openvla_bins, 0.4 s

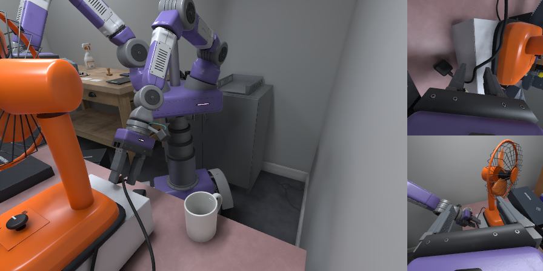R -374 -161 508, 77 34 -54, -63 31 -71, 94. L -209 112 536, -25 95 -17, -57 -29 -77, 41. Camera 463, -1 -89 -45

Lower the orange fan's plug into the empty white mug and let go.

128 128 128 128 128 128 255 128 130 128 128 128 128 111
